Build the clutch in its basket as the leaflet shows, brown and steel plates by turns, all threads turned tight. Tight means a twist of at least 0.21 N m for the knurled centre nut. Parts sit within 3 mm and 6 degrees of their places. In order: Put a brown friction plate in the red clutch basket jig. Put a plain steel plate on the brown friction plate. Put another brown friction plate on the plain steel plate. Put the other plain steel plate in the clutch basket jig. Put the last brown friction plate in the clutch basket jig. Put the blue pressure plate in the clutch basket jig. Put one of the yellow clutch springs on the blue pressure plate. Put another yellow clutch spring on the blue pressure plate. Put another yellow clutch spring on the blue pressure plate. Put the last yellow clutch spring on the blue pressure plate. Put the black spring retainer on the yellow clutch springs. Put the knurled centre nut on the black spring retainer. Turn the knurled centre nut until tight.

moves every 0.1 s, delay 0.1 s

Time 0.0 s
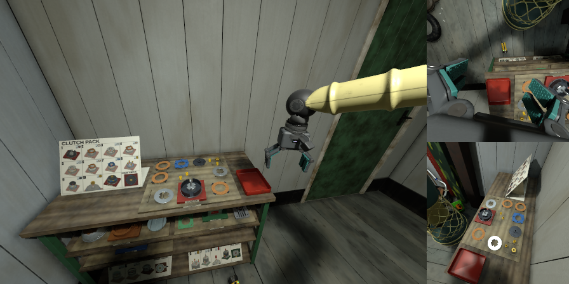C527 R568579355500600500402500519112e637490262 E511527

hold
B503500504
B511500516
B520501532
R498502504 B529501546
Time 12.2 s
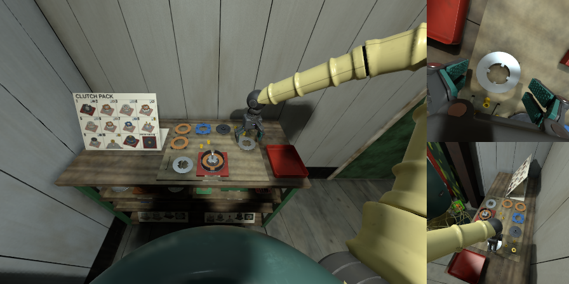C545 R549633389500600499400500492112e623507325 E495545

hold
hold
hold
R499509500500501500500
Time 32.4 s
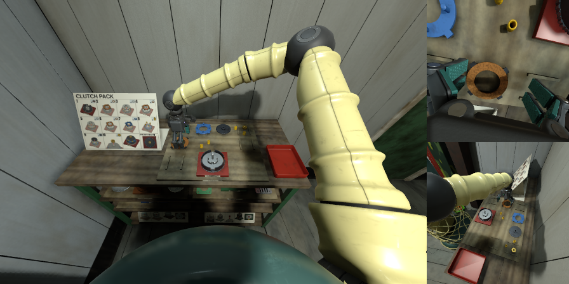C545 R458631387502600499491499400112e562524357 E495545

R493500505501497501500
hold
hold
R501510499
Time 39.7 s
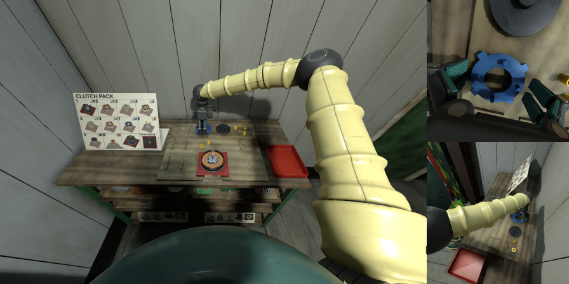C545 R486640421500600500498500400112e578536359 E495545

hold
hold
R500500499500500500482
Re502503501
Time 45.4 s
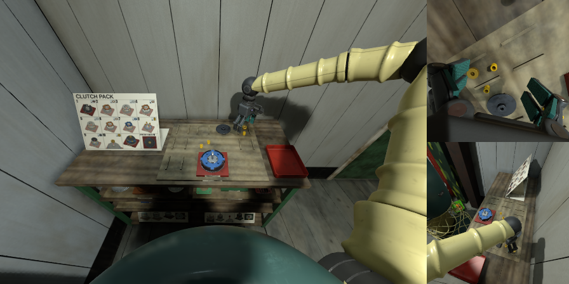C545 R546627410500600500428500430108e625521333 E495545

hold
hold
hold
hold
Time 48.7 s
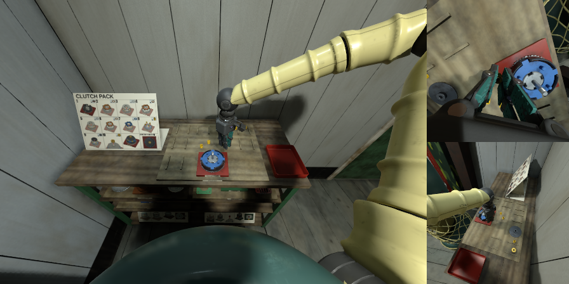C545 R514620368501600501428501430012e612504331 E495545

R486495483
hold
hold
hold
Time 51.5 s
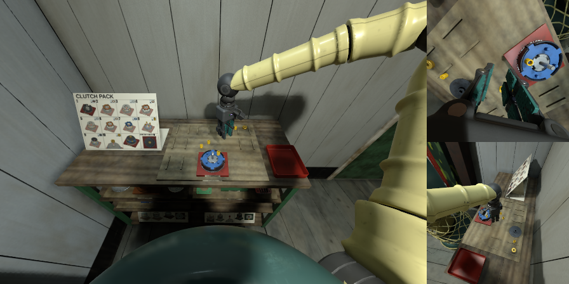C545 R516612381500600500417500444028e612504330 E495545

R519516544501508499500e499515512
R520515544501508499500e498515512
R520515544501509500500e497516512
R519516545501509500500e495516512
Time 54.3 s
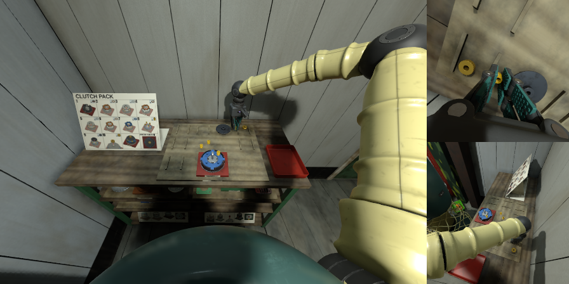C545 R534634419500600500402500478012e608521343 E495545

R471483459500489500504e499483491
R470488456500489500500e497484492
R469489455499489500500e495485494
R469490454499488500500e493486495
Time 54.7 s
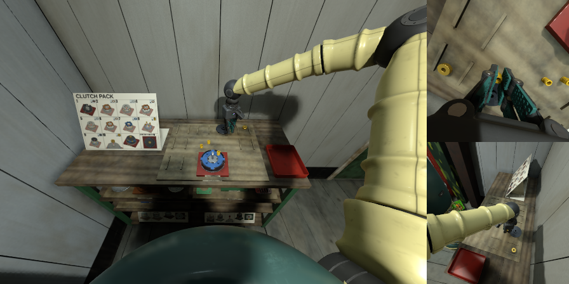C545 R522627402500600501407501463012e608513339 E495545

R468491454499488500500e491487496
R468491455499488500500e489487497
R469490455499488500500e488487497
R469490454499488500500e486487498
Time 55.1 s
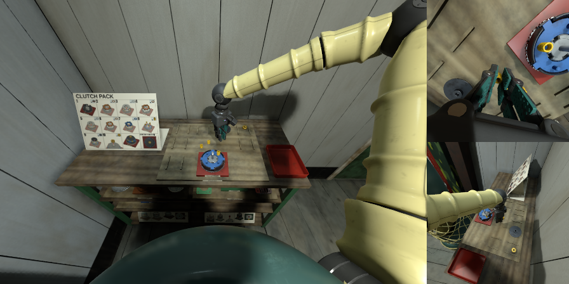C545 R509623383501600501415501447012e604507337 E495545

R469490454499489500500e484488499
R471491458499489500500e484489499
R474493463499489501500e485492500
R485496478499493501500e492496500
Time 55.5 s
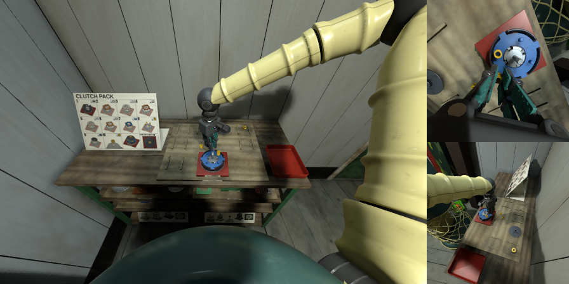C545 R496619364501600501425501433012e597501336 E495545

R495498493e498500501
hold
R500500501500500500500
R499501500
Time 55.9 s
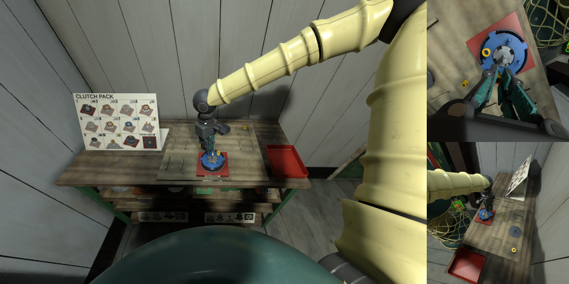C545 R494618361500600500428500430012e595500336 E495545

R499504499
R499508500
R500510500
R500510500
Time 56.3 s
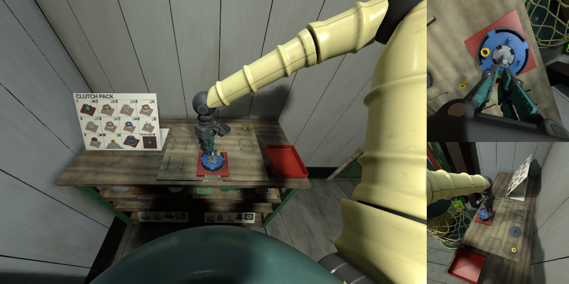C545 R493620361500600500428501430012e594500337 E495545

R500509500
R500508500
R500505500
hold
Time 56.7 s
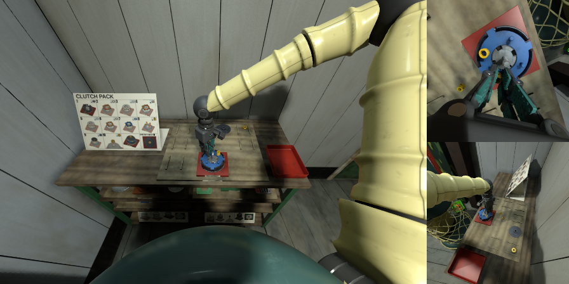C545 R494624361500600500428501430012e592502339 E495545

hold
R499500499500500500516
hold
R500500500
hold
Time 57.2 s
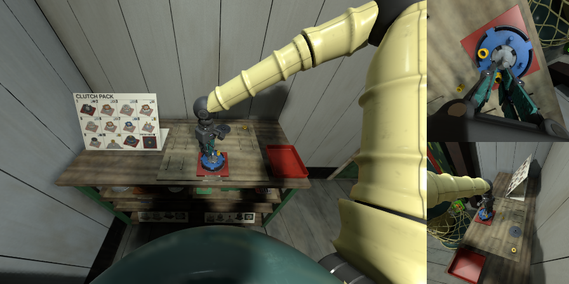C545 R494625361500600500428501430024e592502339 E495545

R500497500
R498485503e505498496
R496474508e506495494
R491479520e498499500
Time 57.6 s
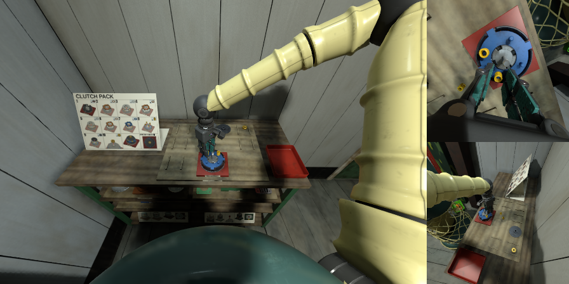C545 R493622361500600500428501430028e593501338 E495545

R485494532e487507510
R482512538e480516518
R483523537e478520521
R485525533e479521519
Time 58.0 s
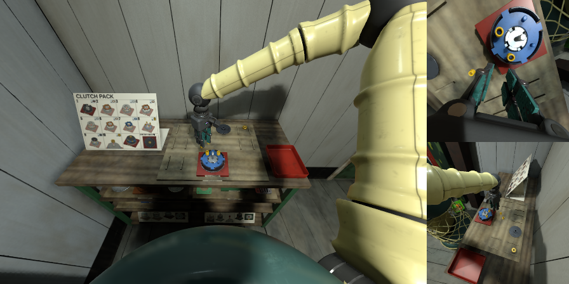C545 R488618373500600500428500430028e589504341 E495545

R487522528e481518516
R492514517e489511509
R497505506
hold
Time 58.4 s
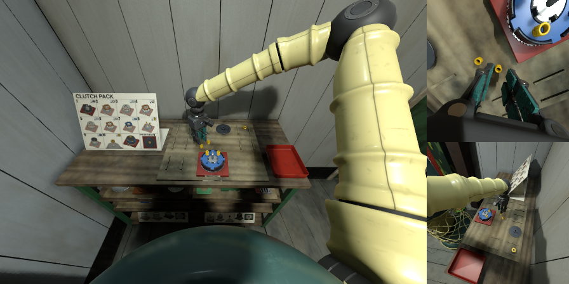C545 R483627385501600500428500430028e581511348 E495545

hold
R503510497
R505520494
R505522494
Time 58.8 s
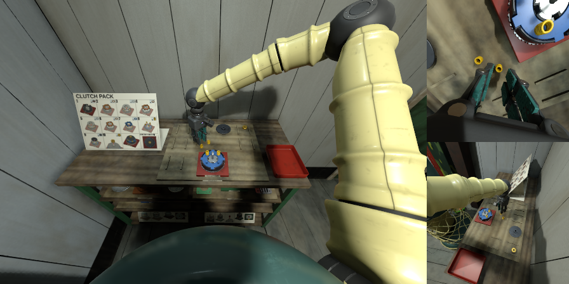C545 R483629384500600500428500430028e581512348 E495545

R502517497e499508505
R500510499
hold
hold
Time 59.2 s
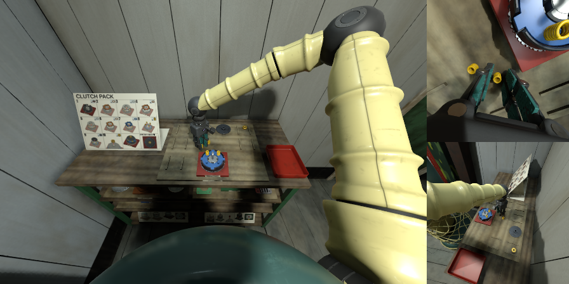C545 R485636383500600500428501430028e581515350 E495545

hold
hold
R500500500500500500481
hold
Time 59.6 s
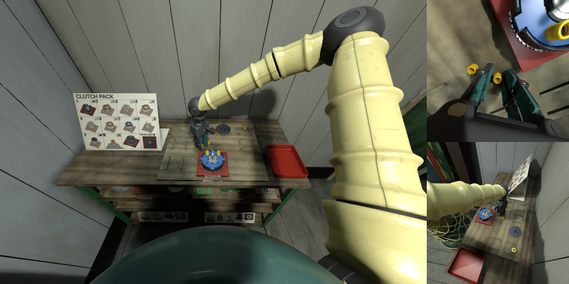C545 R485637383500600500428500430028e581515350 E495545

hold
hold
R500497499
R501484496500500500496
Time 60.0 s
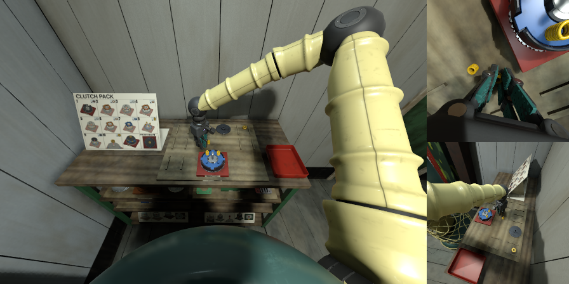C545 R485636383500600500428500430012e581515350 E495545

R502469490e510483488
R505461478e515477483
R508462467e518475479
R509467460e519475477
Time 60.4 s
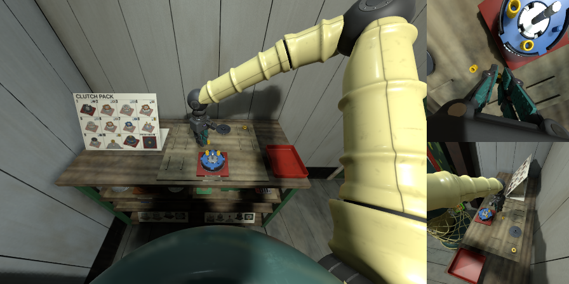C545 R486624376500600501428501430012e585508345 E495545

R510472456499501500500e518477478
R512478452e517478478
R512486452e514482481
R509505461e506492491
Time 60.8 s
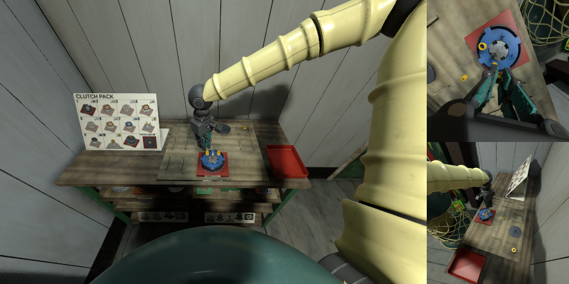C545 R491613357500600501428501431012e593497335 E495545

R506521473e498501501
R503520487e496504505
R501507496e499502502
Re500501501
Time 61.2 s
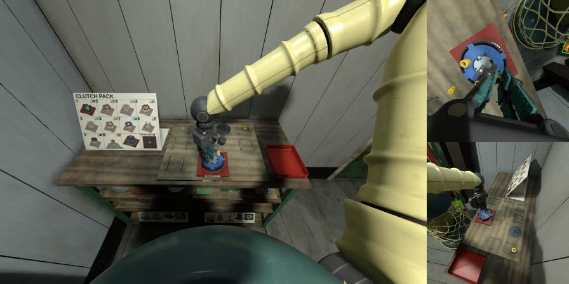C545 R493618347500600500428500431012e593495333 E495545

hold
R500501500
R500505499
R501508498
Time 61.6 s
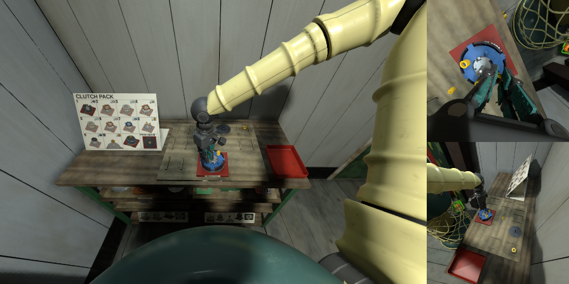C545 R493619347500600500428500431012e594496334 E495545

R501510499
R500509499
R500509499
R500509500
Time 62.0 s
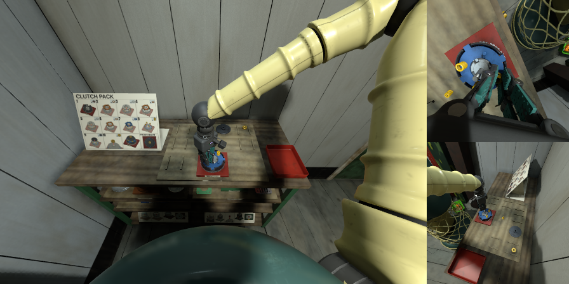C545 R494623347500600500428500431012e592497335 E495545

Re498504503
R499501500
hold
hold
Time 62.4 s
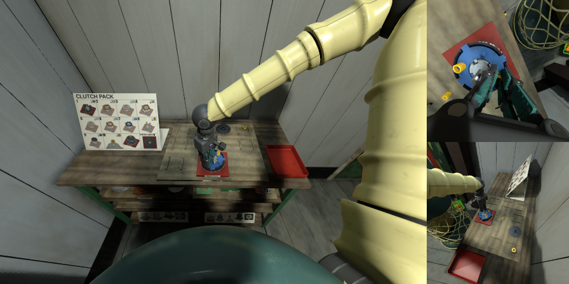C545 R494625347500600500428500431012e591498336 E495545

R500500500500500500516
hold
hold
hold
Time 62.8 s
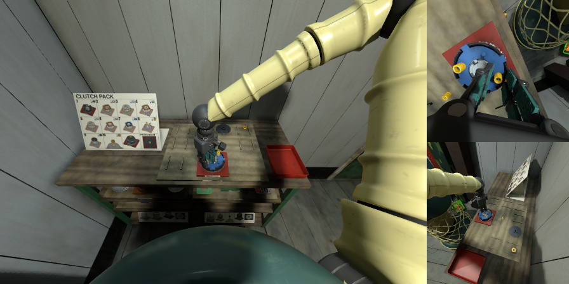C545 R494625347500600500428500431028e591498336 E495545

R499497500
R499484500
R500469500e511490487
R500459501e516488484
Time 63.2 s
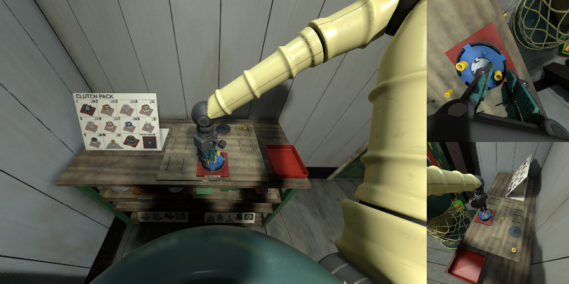C545 R494620347500600500428500431028e592496334 E495545

R500459506e514490485
R499478522e507500496
R498500538e499512510
R499516545e493518518
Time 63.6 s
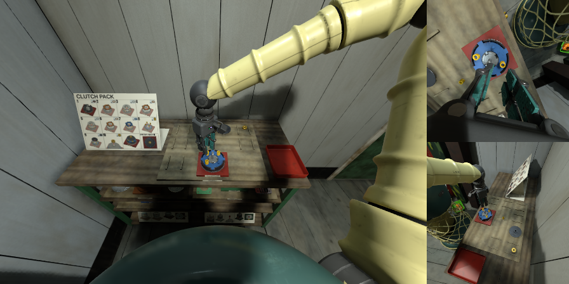C545 R493607353500600501428500431028e598493330 E495545

R499522544e491519519
R499523542e490521520
R499524543e490522519
R499525544e490521518
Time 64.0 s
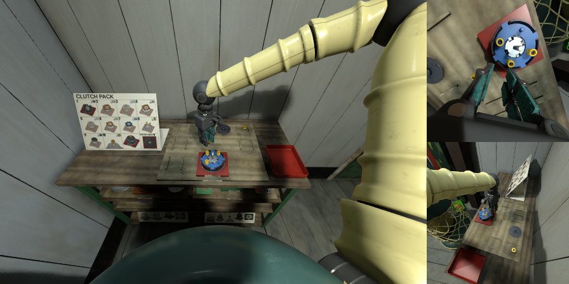C545 R493616372500600499428500431028e595502338 E495545

R499524543e489522518
R499521539e490520516
R499519533e490518514
R500512520501499500500e494511508
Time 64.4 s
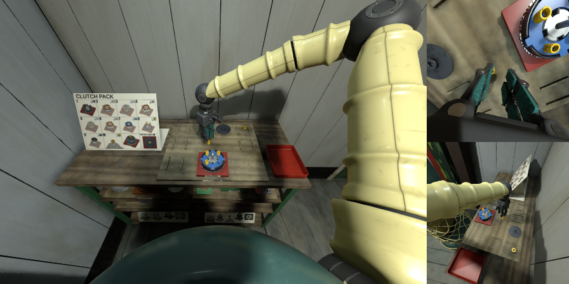C545 R493625389500600499428499431028e590511345 E495545

R500505508e498503502
Re499500500
hold
R500502499
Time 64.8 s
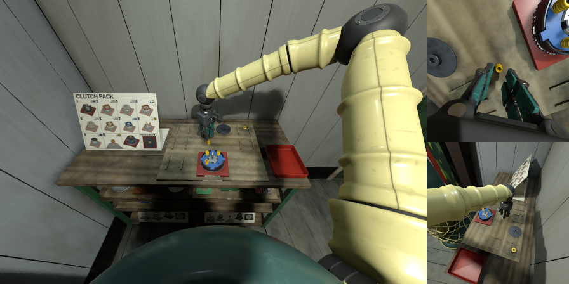C545 R493627393500600500428500430028e589514347 E495545

R503510496
R505518494e501506503
R504520495e500509505
R502518498e498508505
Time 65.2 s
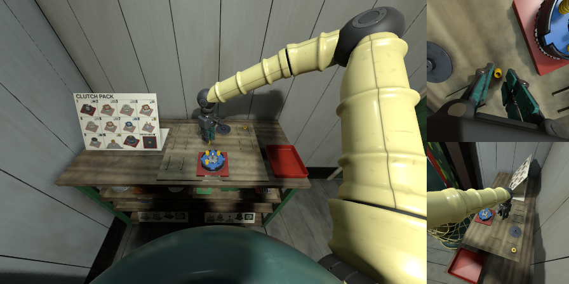C545 R494633391500600500428500430028e589515348 E495545

R500510500e498505503
Re499502501
hold
R500500499
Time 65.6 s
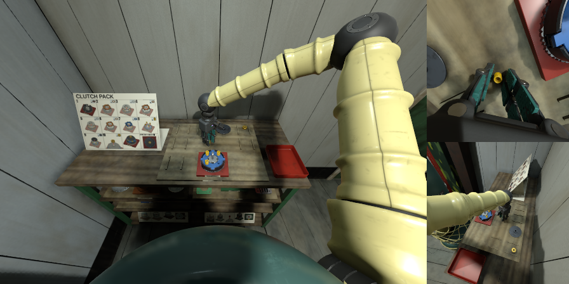C545 R494636391500600500428500430028e589517349 E495545

hold
hold
R500499500500500499481
hold
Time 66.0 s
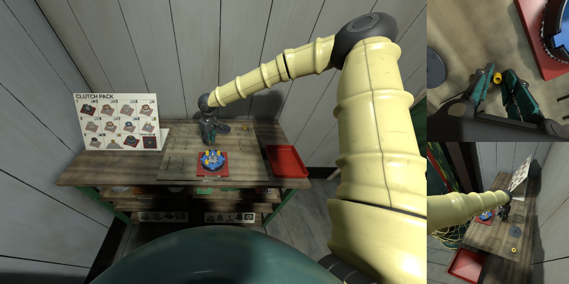C545 R494637391500600500428500430028e589517349 E495545

hold
hold
hold
R500500500500500500496
R501494494
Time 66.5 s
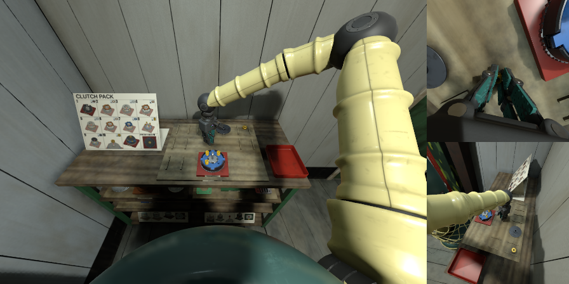C545 R494636391501600500428501430012e588517349 E495545

R504482483e512487489
R508472471e518480483
R511467462e522475478
R512468457500500500500e523474475
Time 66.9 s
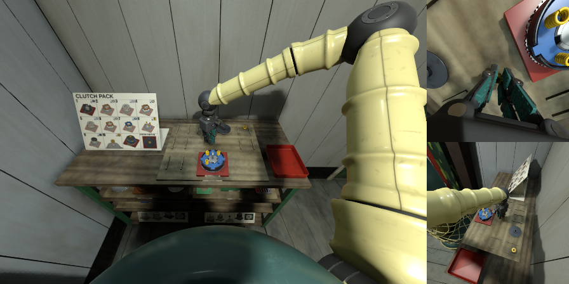C545 R496630384501600501428501430012e592512345 E495545

R512469455e522476474
R512469455e522477474
R512468455e522479473
R513474455e521482474
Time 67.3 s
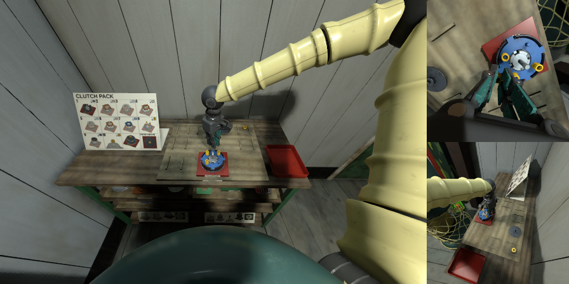C545 R502616365500600502428501430012e602501334 E495545

R513483454e519486477
R510501465
R504525483
R500532496e491510515
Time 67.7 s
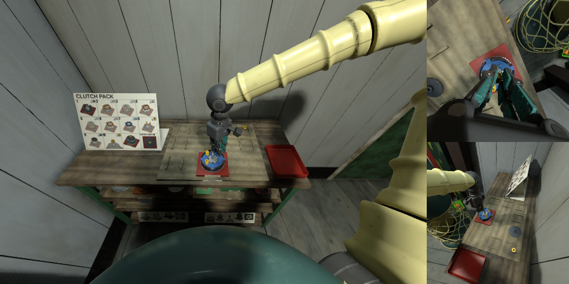C545 R507609348500600502428501430012e609494325 E495545

R499519501
hold
hold
hold
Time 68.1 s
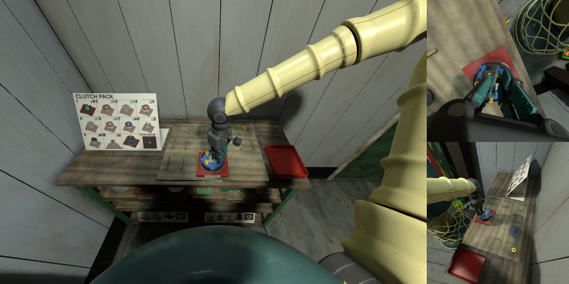C545 R507618347501600501428501430012e607497328 E495545

hold
R500504500
R499508500
R499510500
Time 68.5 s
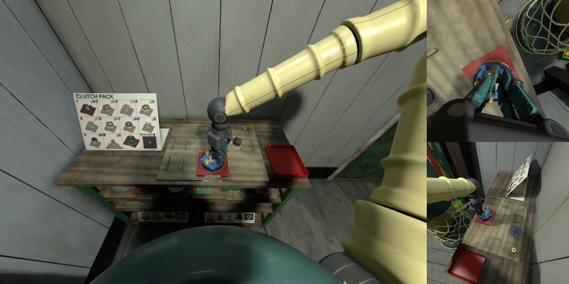C545 R507619347501600501428501430012e607497329 E495545

R499509500
R500509499
R500509500
hold
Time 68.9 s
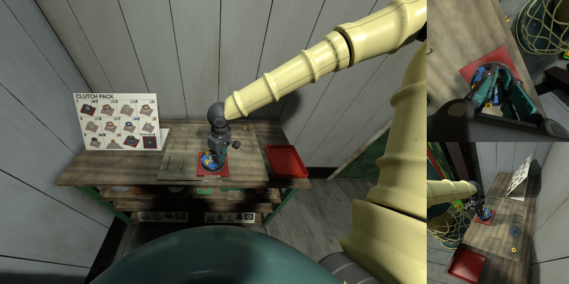C545 R507623347501600501428501430012e605498331 E495545

hold
R500500499
hold
R500500500500500500516
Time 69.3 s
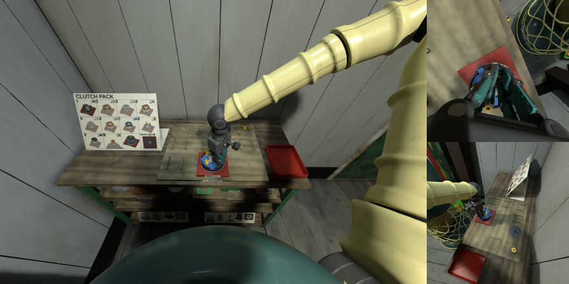C545 R507624347501600501428501430012e604499331 E495545

hold
hold
hold
R499497500
